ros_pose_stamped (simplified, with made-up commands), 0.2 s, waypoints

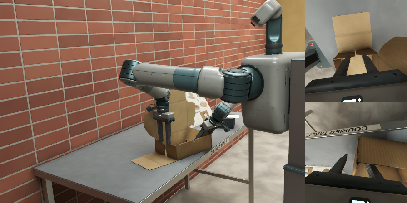R 573 -137 37, 64 -3 -76, 5 100 0, 69. L 600 121 88, 1 -1 -100, 100 -3 1, 50. Base. Camera -583 1151 624, 76 -62 -20, -64 -77 -6
right_pose: {position: {x: 0.5730, y: -0.1369, z: 0.0368}, orientation: {x: 0.024, y: 0.939, z: -0.009, w: 0.343}}
right_gripper: {position: 0.0687}
left_pose: {position: {x: 0.6002, y: 0.1213, z: 0.0883}, orientation: {x: 0.718, y: 0.696, z: 0.003, w: 0.008}}
left_gripper: {position: 0.0496}
base: {forward: 0.0000, left: 0.0000, turn_left: 0.000}

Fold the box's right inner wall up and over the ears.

right_pose: {position: {x: 0.5747, y: -0.1375, z: 0.0349}, orientation: {x: 0.024, y: 0.940, z: -0.011, w: 0.341}}
right_gripper: {position: 0.0684}
left_pose: {position: {x: 0.6023, y: 0.1213, z: 0.0866}, orientation: {x: 0.718, y: 0.696, z: 0.002, w: 0.007}}
left_gripper: {position: 0.0508}
base: {forward: 0.0000, left: -0.0001, turn_left: 0.000}
